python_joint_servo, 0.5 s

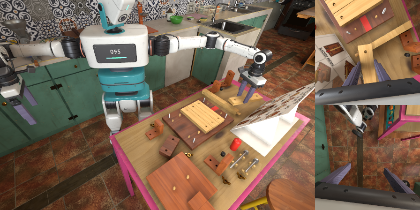R joints 101 85 -85 121 -81 103 -77, 340 -390 175, 0 0 -100, 92 40 0, 128. L joints 89 104 -87 75 89 -91 70, 246 713 106, 0 2 -100, -99 -15 -1, 49. Torso joints 380. Base. Camera 882 137 678, -73 8 -68, 9 100 1
right.servo_j([1.755, 1.486, -1.485, 2.111, -1.419, 1.794, -1.337])
right.gripper.move(0.128)
left.servo_j([1.550, 1.819, -1.524, 1.313, 1.557, -1.588, 1.218])
left.gripper.move(0.049)
torso.move(0.380)
base.move(0.000, 0.000, 0.000)

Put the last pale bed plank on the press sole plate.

right.servo_j([1.754, 1.487, -1.486, 2.112, -1.419, 1.793, -1.339])
left.servo_j([1.513, 1.865, -1.497, 1.753, 1.589, -1.582, 1.230])
left.gripper.move(0.039)
